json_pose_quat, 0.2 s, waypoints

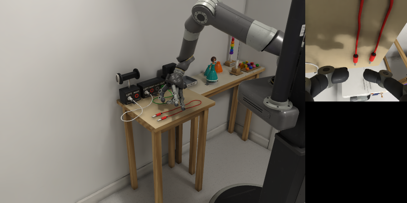R 485 378 63, -30 56 -77, -94 -30 15, 24, tips 0 -25 158, 30 121 160, 0 23 160, -30 125 157. Camera -629 768 703, 85 -24 -47, -29 -96 -4
{"arm": {"position": [0.485, 0.378, 0.063], "rotation": [0.140, -0.745, 0.574, 0.308], "gripper": 0.024, "thumb": [0.000, -0.025, 0.158], "index": [0.030, 0.121, 0.160], "middle": [0.000, 0.023, 0.160], "ring": [-0.030, 0.125, 0.157]}}

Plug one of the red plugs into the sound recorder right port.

{"arm": {"position": [0.486, 0.378, 0.063], "rotation": [0.140, -0.744, 0.576, 0.308], "thumb": [0.000, -0.025, 0.157], "index": [0.030, 0.125, 0.156], "middle": [0.000, 0.022, 0.160], "ring": [-0.030, 0.124, 0.158]}}
